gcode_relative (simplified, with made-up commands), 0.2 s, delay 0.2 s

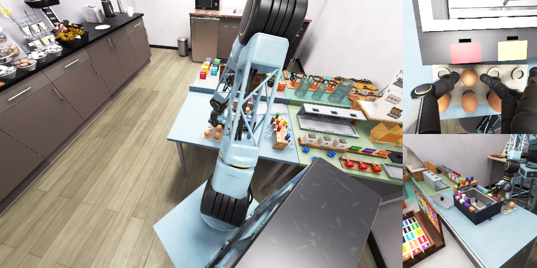R 453 -404 816, 9 -23 -97, -87 -50 3, 46, tips 0 -36 176, 30 124 157, 0 34 178, -30 124 157. Camera -2 153 1583, 48 -41 -77, -65 -76 0

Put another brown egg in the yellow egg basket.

G91 G1 X0.0 Y0.0 Z0.0 A0.0 B0.0 C0.0 S32.3
M100 (thumb) 0.0 2.4 0.0
M100 (middle) 0.0 -2.1 0.0
